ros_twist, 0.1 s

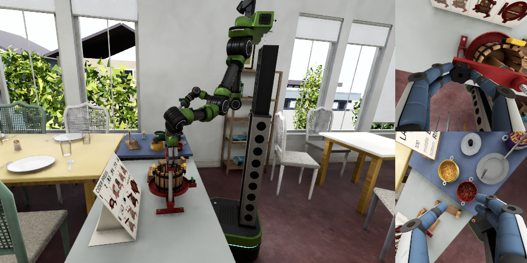R 508 -115 1067, 35 2 -94, -48 -85 -20, 51, tips 0 -35 145, 12 34 147, -12 34 147. L 360 653 994, -1 1 -100, 48 -88 -2, 29, tips 0 23 145, 12 -22 146, -12 -22 146. Base. Camera 120 1483 1386, 14 -95 -27, -99 -16 5

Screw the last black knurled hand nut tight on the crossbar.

right_twist: {linear: {x: 0.000, y: 0.000, z: 0.000}, angular: {x: 0.00, y: 0.00, z: 0.00}}
right_gripper: {position: 0.051}
right_thumb: {thumb_x: 0.000, thumb_y: 0.000, thumb_z: 0.000}
right_index: {index_x: 0.000, index_y: 0.000, index_z: 0.000}
right_middle: {middle_x: 0.000, middle_y: 0.000, middle_z: 0.000}
left_twist: {linear: {x: 0.000, y: 0.000, z: 0.000}, angular: {x: 0.00, y: 0.00, z: 0.00}}
left_gripper: {position: 0.029}
left_thumb: {thumb_x: 0.000, thumb_y: 0.348, thumb_z: 0.161}
left_index: {index_x: 0.000, index_y: -0.284, index_z: 0.109}
left_middle: {middle_x: 0.000, middle_y: -0.263, middle_z: 0.105}
cmd_vel: {linear: {x: 0.000, y: 0.000}, angular: {z: 0.00}}
